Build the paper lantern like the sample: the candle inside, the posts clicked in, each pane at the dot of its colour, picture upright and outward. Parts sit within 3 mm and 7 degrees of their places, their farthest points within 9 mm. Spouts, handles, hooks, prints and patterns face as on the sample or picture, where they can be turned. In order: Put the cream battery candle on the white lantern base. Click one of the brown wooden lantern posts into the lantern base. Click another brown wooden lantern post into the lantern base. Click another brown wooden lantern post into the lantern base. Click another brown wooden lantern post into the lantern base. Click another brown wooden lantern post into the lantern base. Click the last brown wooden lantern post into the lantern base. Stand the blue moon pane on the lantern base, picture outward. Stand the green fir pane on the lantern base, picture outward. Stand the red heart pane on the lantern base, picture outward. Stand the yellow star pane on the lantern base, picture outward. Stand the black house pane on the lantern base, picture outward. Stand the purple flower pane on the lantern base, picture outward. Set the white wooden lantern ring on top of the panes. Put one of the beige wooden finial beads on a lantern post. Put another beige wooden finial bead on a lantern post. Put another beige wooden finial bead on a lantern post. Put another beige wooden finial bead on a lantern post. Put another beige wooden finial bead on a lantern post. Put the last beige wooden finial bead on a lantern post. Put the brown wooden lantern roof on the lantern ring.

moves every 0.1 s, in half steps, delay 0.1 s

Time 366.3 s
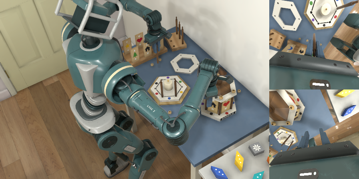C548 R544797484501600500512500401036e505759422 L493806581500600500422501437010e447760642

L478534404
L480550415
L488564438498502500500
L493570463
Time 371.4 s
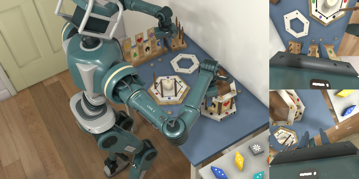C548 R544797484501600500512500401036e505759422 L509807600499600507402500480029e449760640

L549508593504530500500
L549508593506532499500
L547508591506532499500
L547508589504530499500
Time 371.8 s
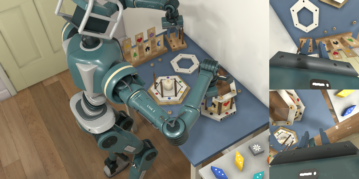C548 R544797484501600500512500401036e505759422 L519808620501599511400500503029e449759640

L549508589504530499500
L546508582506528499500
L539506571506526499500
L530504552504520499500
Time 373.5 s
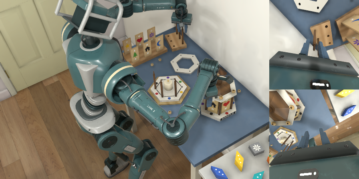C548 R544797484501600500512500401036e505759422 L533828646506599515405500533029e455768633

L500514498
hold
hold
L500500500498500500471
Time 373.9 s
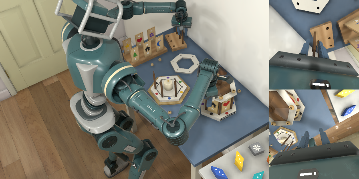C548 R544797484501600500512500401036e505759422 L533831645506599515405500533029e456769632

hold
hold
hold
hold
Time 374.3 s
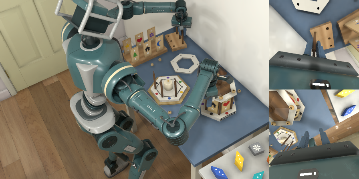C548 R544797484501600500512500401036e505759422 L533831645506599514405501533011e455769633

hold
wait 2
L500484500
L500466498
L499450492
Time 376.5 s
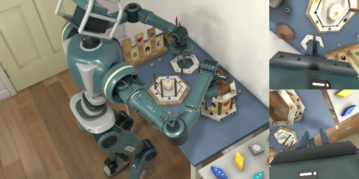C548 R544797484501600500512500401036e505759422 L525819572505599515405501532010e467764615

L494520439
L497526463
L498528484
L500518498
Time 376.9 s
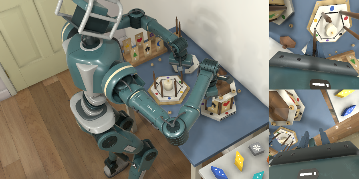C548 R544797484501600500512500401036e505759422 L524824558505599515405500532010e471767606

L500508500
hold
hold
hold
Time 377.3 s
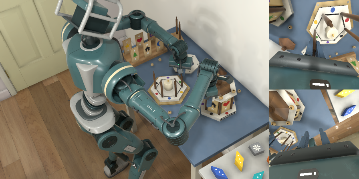C548 R544797484501600500512500401036e505759422 L523826557505599514405500532010e471768606

L500504500
L500508500
L498510500
L498510500500502500500
L500512500
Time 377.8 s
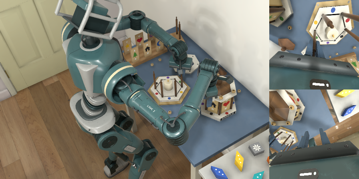C548 R544797484501600500512500401036e505759422 L523827557505599514405501532010e471769606

L500512500
L500512500
L500512500
L500510500
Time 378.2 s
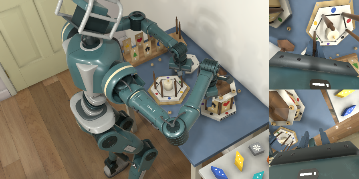C548 R544797484501600500512500401036e505759422 L523830557505599514405500532010e471770606

L500510500
L500514500
L500518500
L500522500
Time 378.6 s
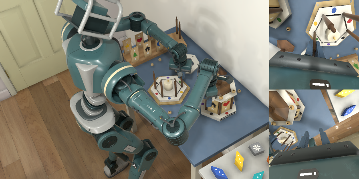C548 R544797484501600500512500401036e505759422 L523831557506599515405501532010e471770605

L500526500
hold
hold
hold
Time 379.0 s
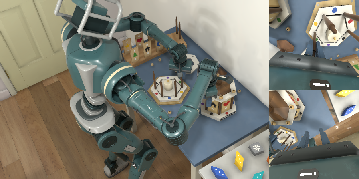C548 R544797484501600500512500401036e505759422 L523831557506599515405501532010e471770605

L500510500
L500502500498500502519
L500500500
hold
hold
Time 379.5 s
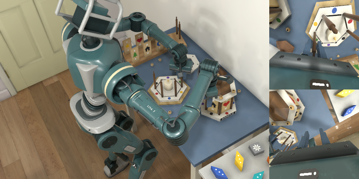C548 R545797484501600500512500401036e505759422 L523832557505599514405500532025e471771605

L500496500
L500484500
L500466502
L500442500
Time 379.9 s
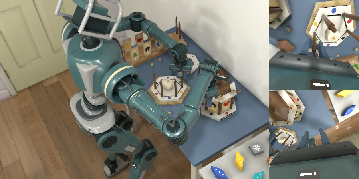C548 R544797484501600500512500401036e505759422 L523829557505599514405500532029e471768606

L500422500
L501414506
L502416516
L502436534500502500500
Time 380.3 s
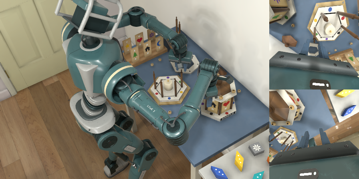C548 R544797484501600500512500401036e505759422 L523814558505599514405501532029e471761607

L503458557500504500500
L504482581500504500500
L506500596500504500500
L507508602500506502500
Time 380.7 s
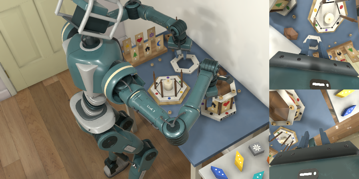C548 R544797484501600500512500401036e505759422 L524804573506599514406501535029e466756618

L507510602502506502500
L505510603502506500500
L505510603500506500500
L505508601500506500500
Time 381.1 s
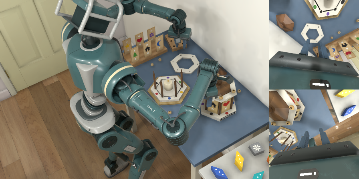C548 R544797484501600500512500401036e505759422 L526806595506599514408500539029e459757629

L507508602500506500500
L507508602500506500500
L505508601500506500500
L505508601500506500500
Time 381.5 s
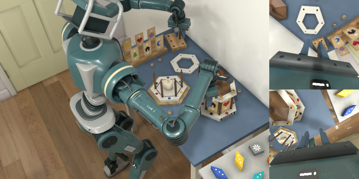C548 R544797484501600500512500401036e505759422 L527808615506599513410500543029e454758635

L507508602500506500500
L507508604502506500500
L505508601
L505506591500504498500
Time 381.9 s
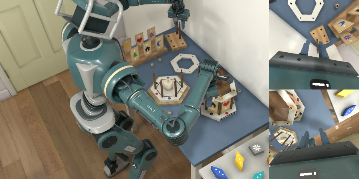C548 R544797484501600500512500401036e505759422 L529809638506599513412500547029e451759638

L504506581500506500500
L504504561
L503504537
L502502518
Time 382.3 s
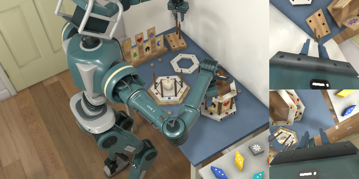C548 R544797484501600500512500401036e505759422 L530811657507599512413499550029e452759637

hold
hold
hold
hold
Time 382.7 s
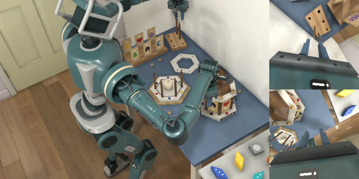C548 R544797484501600500512500401036e505759422 L530811658507599513413499550029e453759636

L502512500500502498500
L502526500500504496500
L500546500
L500558500
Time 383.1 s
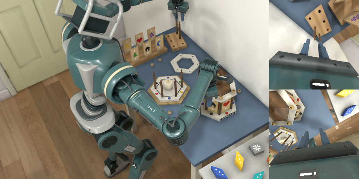C548 R544797484501600500512500401036e505759422 L530815658509599513414501551029e452762637

L500564498
L500558500
L500544500
L500530500
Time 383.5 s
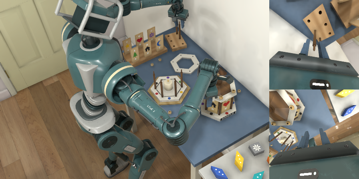C548 R544797484501600500512500401036e505759422 L530828658508599513414500551029e452768636

L500514500
hold
L500500500
L500500500500500500471
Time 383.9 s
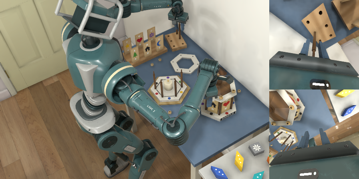C548 R544797484501600500512500401036e505759422 L530831658509599513414501551029e452769636

hold
hold
hold
hold
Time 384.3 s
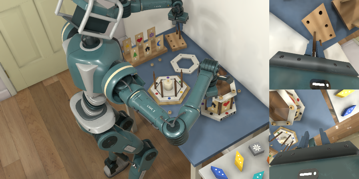C548 R544797484501600500512500401036e505759422 L530831658509599513414501551010e452769636

hold
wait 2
L500484500
L500464498
L497450490
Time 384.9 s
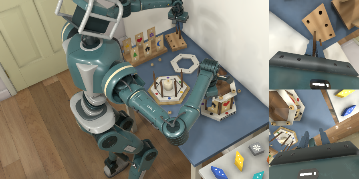C548 R544797484501600500512500401036e505759422 L530827658508599513414500551010e452767637

L493448479
L481464455
L472484430
L465496413
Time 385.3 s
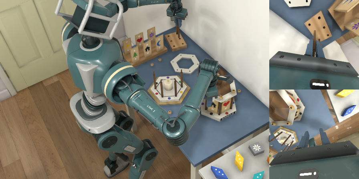C548 R544797484501600500512500401036e505759422 L527819650509599513414501551010e448764640

L462500404500498502500
L462500399
L463500397e491508505
L460500398
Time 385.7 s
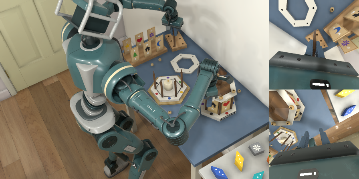C548 R544797484501600500512500401036e505759422 L518819627509599514414500551010e443764645

L460502400
L460502398
L460502398
L462500399
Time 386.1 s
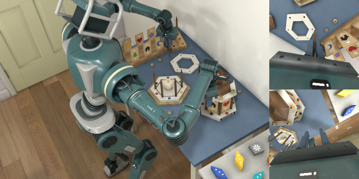C548 R544797484501600500512500401036e505759422 L509819604509599514414501551010e445765643

L462500401
L462500401
L464502405
L470510420
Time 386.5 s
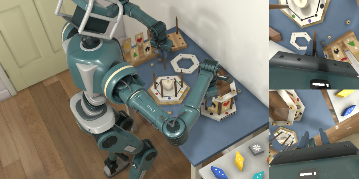C548 R544797484501600500512500401036e505759422 L501819583508599513414501551010e452766636

L477518441
L486526464
L494530485
L499520496
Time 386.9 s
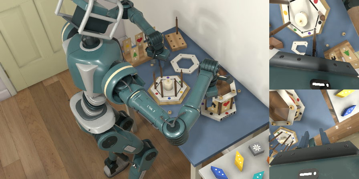C548 R544797484501600500512500401036e505759422 L497824574508599513414500551010e456769632

hold
hold
hold
L500504500
L500508500
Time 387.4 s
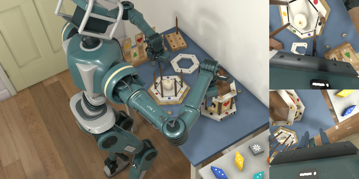C548 R544797484501600500512500401036e505759422 L497826574508599513414501551010e456770632

L500510502
L500510502
L500512500
L500512500
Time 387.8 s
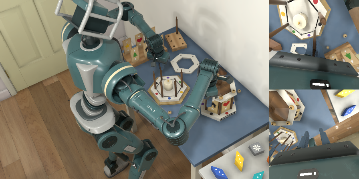C548 R544797484501600500512500401036e505759422 L497828574508599513414500551010e456771632

L500510500
L500510500
L500512500
L500512500
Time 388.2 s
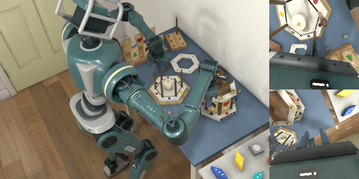C548 R544797484501600500512500401036e505759422 L497830574508599513414500551010e456772632

L500512500
L500516500
L500520500
L500524500
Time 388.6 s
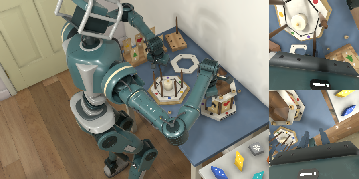C548 R544797484501600500512500401036e505759422 L497831574508599513414501551010e456772632

L500526500
hold
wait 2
L500510500
L500502500498500502519
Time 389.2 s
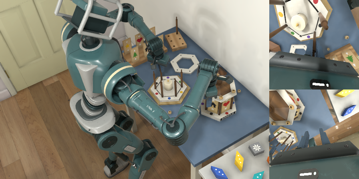C548 R544797484501600500512500401036e505759422 L497831574509599514414501551010e456773632

L500500500
hold
hold
L500496500
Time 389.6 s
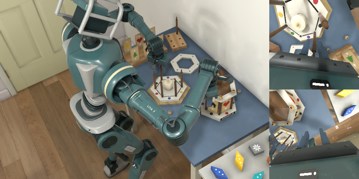C548 R544797484501600500512500401036e505759422 L497831574508599513414500551029e456773632

L500484500
L500466500
L500442500
L500422502
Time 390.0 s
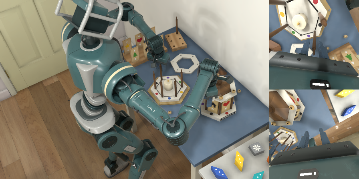C548 R544797484501600500512500401036e505759422 L497826574508599513414501551029e456769632

L501414506
Re500498500 L504416515502500500500e497444506
L510436533e486440514
L517458557502500498500
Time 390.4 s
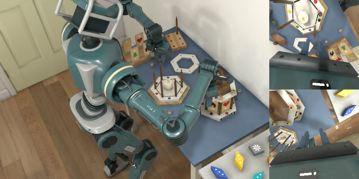C548 R544797484501600500512500401036e505759422 L498808576508599513414501551029e455757634

L524482580502498498500
L529500592504500499500
L530508598504500499500
L530508600504500499500
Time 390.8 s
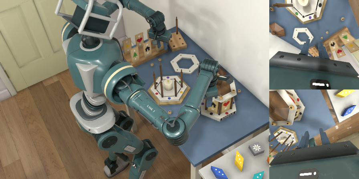C548 R544797484501600500512500401036e505759422 L503805594510598515414500550029e447756642

L530508600504500499500
L532508599504500497500
L532508599504500497500
L530508598
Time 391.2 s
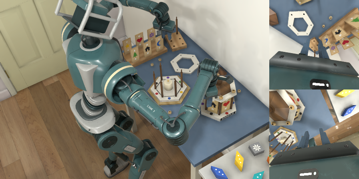C548 R544797484501600500512500401036e505759422 L510806616511598518414500550029e440757646

L530508598504500499500
L530506598504500497500
L530506598504500497500
L530508598504500497500
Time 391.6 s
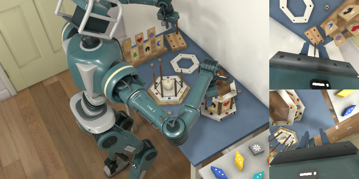C548 R544797484501600500512500401036e505759422 L517808638512597521414500550029e438758648

L530508598504500497500
L530508597504500499500
L529506590504500499500
L527504578504500497500
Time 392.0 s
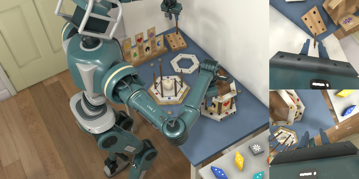C548 R544797484501600500512500401036e505759422 L523810660513596523414500550029e442759645

L519502557
L514502536502500498500
L508502515
L503500504
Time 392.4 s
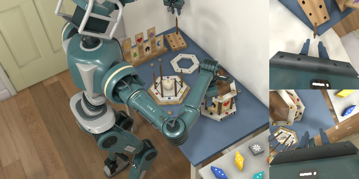C548 R544797484501600500512500401036e505759422 L527810671514596525414500550029e446759643

hold
hold
hold
hold
L500512498502500500500
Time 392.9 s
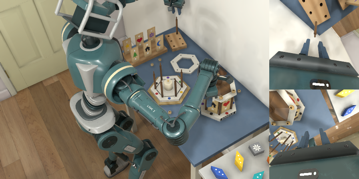C548 R544797484501600500512500401036e505759422 L527810671515596525414500550029e446759643

L498528498502500498500
L498546498
L500558498
L500562498
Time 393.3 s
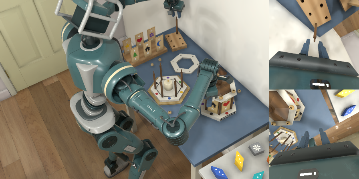C548 R544797484501600500512500401036e505759422 L527819671515595526414500550029e445764643

L500558500
L500546500
L500530500
L500514500
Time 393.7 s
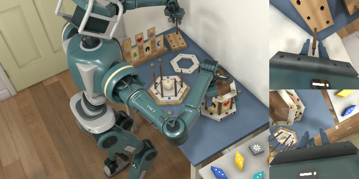C548 R544797484501600500512500401036e505759422 L527829671515595526414500550029e445768642

hold
hold
L500500500500500500471
hold
hold
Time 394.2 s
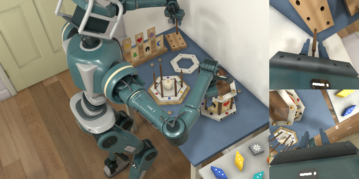C548 R544797484501600500512500401036e505759422 L527830671515595526414500550020e446769642

hold
hold
hold
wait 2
L500484500
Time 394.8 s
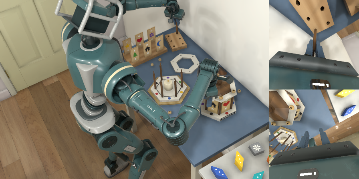C548 R544797484501600500512500401036e505759422 L527830671515595526414500550010e446769642

L500466498
L499452492
L499450480
L495464457
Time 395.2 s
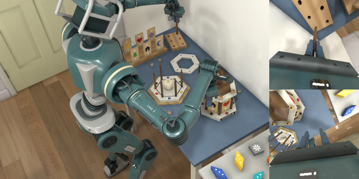C548 R544797484501600500512500401036e505759422 L527822670515595526414500550010e444764644

L492482433
L489494412
L488498402
L489500398
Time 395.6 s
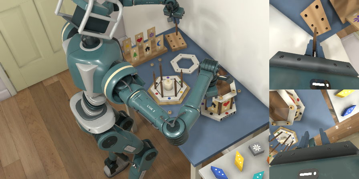C548 R544797484501600500512500401036e505759422 L525818653516595526414500550010e442762645

L487500396
L487500396
L489500398
L489502398
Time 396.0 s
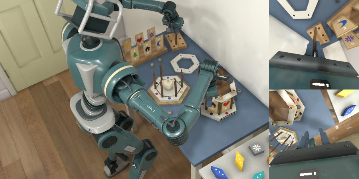C548 R544797484501600500512500401036e505759422 L522818631516595526414500550010e445762643

L489502398
L489500396
L489500398
L489500398
